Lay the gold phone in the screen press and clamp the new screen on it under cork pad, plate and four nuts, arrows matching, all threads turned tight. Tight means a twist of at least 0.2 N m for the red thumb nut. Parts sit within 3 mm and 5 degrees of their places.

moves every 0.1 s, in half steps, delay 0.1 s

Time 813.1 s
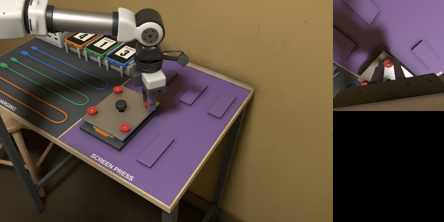C544 R493644406500600500538500407025e406574386

R500500498500614500500
R500500498500616500500
R500500498500618500500
R500500498500618502500
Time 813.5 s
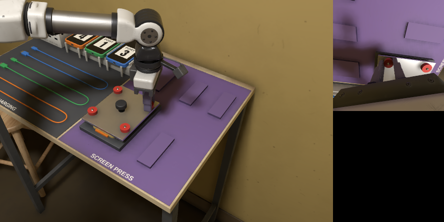C544 R493644406500600500469500405025e405576387

R502500498500618502500
R502500500498616502500
R500500500498616500500
R500500500498612500500
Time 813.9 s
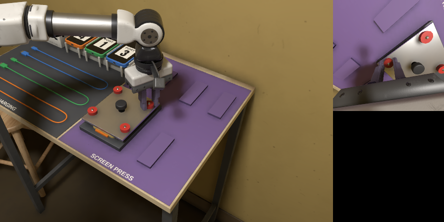C544 R493644406500600500409500458024e405578387

R500500500500588500500
R502500500500558500500
R502500500500530500500
hold
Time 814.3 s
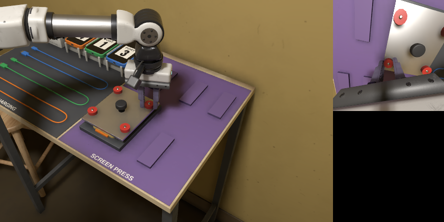C544 R493644406500600500401500517024e405580387

hold
R502500500500504500512
hold
hold
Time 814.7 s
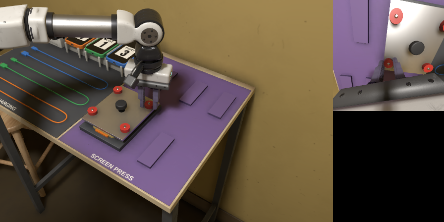C544 R493644406500600500402500522024e405580387

hold
hold
hold
R498496500500498500500
R497482503500490500500
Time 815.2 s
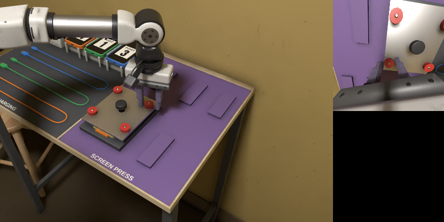C544 R493644406500600500403500523036e405580387

R493470506500476500500
R479472515500442500500
R464482524502412500500e472490492
R455492528502394500500e465492489
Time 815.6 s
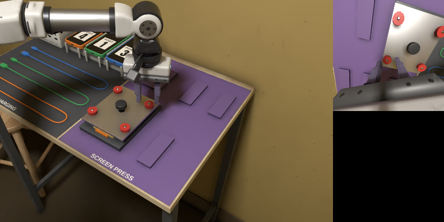C544 R491639407500600500400500503036e404577387

R457498528500390500500e467490489
R457502528500390500500
R459500527500390498500
R457500528502390500500
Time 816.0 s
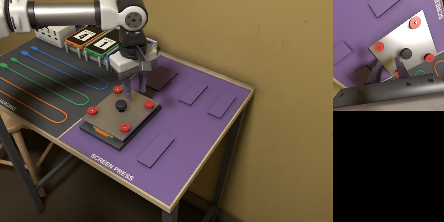C544 R483638413500600500426500433036e397575384

R457500528500390500500
R459508527500392500500
R462516525500398500500
R477524515502420500500
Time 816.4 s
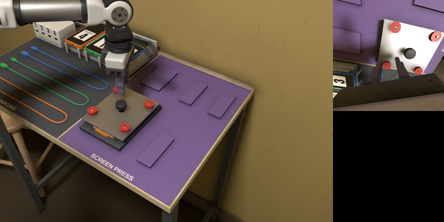C544 R474639418500600500494500400036e392573382

R491526506502446500474
R498518500500472500500
R500508500
hold
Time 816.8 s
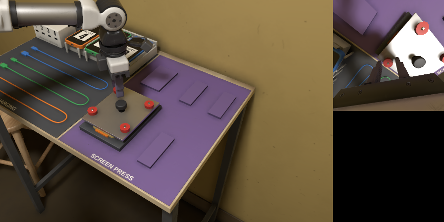C544 R471643420500600500536500407036e390573382

hold
hold
hold
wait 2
R502500498500546500500
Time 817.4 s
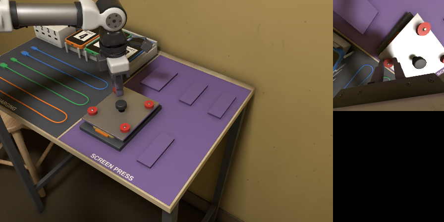C544 R471643421500600500537500407025e390573382

R502500498500592500500
R502500498500614500500
R502500498500616500500
R502500498498616500500
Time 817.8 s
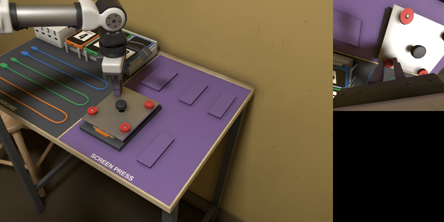C544 R471643421500600500488500401025e390575382

R502500498498618502500
R502500498498618502500
R502500498498618500500
R502500498498616500500
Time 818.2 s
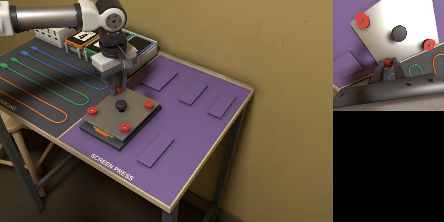C544 R471643421500600500419500441025e389578382

R502500498498612502500
R502500500498588502500
R502500500498558502500
R502500500500530500500
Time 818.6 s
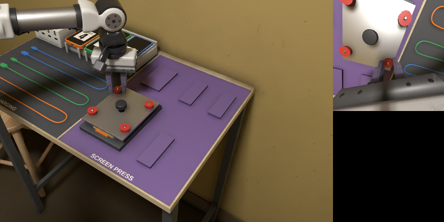C544 R471643421500600500401500510025e389580382

R502500500500514500500
hold
hold
R502500500500502500511
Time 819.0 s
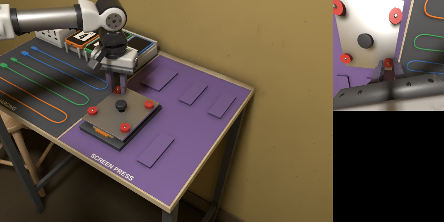C544 R471643421500600500403500522025e389580382

hold
hold
hold
hold
hold
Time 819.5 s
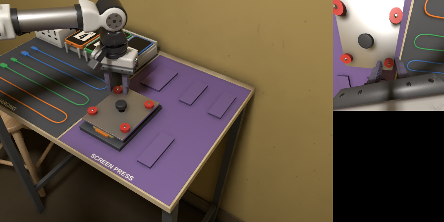C544 R471643421500600500403500523036e389580382

R500498498
R500480498500492500500
R501462496500478500500
R505462476500452500500
R510474451500428500500
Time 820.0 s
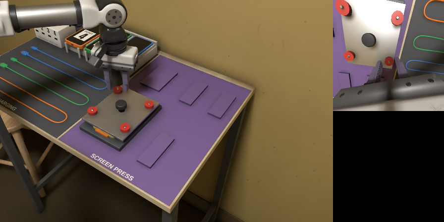C544 R471640420500600500401500516036e389578382

R515486429500404498500
R519494420502390498500
R519500418500384500500
R519500418500384500500
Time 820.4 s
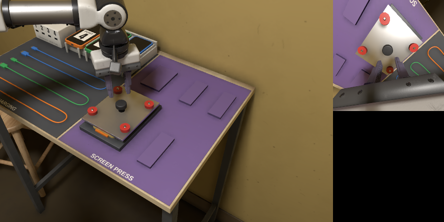C544 R474636407500600500410500456036e388572380

R519500418500382498500
R519502418500384498500
R514514433500398498500
R510526451500416498500
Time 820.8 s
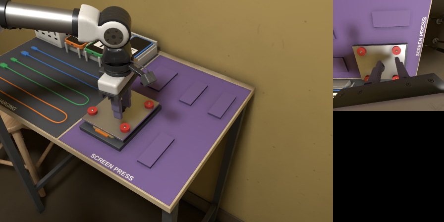C544 R477636390500600500472500404036e389565379

R505534474498440498500
R502532491498462500474
R502522500500480500500
hold
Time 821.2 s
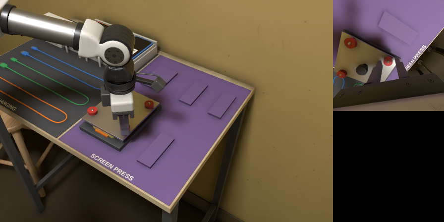C544 R479642384500600500517500401036e391564379

R500502500
hold
hold
hold
